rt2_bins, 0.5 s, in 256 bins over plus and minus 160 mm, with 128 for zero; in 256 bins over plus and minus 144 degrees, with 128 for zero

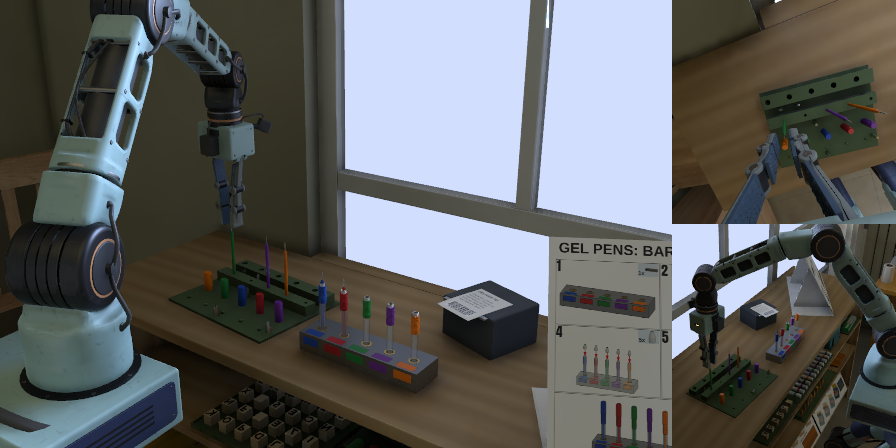R 549 199 150, 0 0 -100, -15 -99 0, 18. Camera -509 -759 644, 78 52 -34, 56 -83 -1

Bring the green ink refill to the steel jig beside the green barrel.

0 128 128 113 128 128 128 223
